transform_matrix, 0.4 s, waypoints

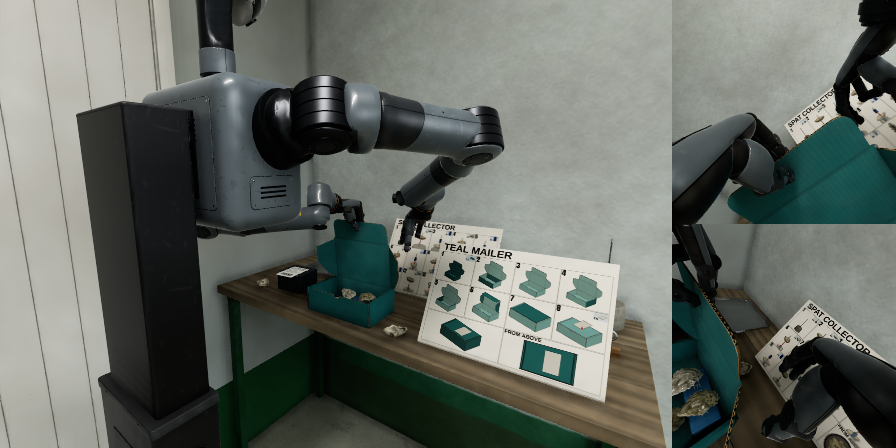R 664 -80 237, -7 18 -98, 87 50 3, 64, tips 17 7 124, 27 87 125, 6 87 125, -13 40 66. L 608 74 288, 50 2 -87, -86 -3 -50, 0, tips 17 -40 123, 24 -54 125, 6 -55 124, -13 -40 65. Base. Camera -345 -585 501, 77 61 -18, 62 -78 -1
right matrix: -0.493 0.867 -0.071 0.664 0.848 0.498 0.181 -0.080 0.192 0.029 -0.981 0.237; gripper: 0.064; thumb: 0.017 0.007 0.124; index: 0.027 0.087 0.125; middle: 0.006 0.087 0.125; ring: -0.013 0.040 0.066
left matrix: 0.035 -0.865 0.501 0.608 -0.999 -0.027 0.023 0.074 -0.006 -0.502 -0.865 0.288; gripper: 0.000; thumb: 0.017 -0.040 0.123; index: 0.024 -0.054 0.125; middle: 0.006 -0.055 0.124; ring: -0.013 -0.040 0.065
base: 0.000 0.000 0.000

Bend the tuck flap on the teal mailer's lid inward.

right matrix: -0.493 0.867 -0.071 0.664 0.849 0.497 0.180 -0.080 0.191 0.029 -0.981 0.237; gripper: 0.063; index: 0.028 0.087 0.125
left matrix: 0.040 -0.568 0.822 0.586 -0.999 -0.017 0.037 0.074 -0.007 -0.823 -0.568 0.269; thumb: 0.021 -0.069 0.109; index: 0.022 -0.034 0.117; middle: 0.006 -0.041 0.117; ring: -0.013 -0.040 0.061
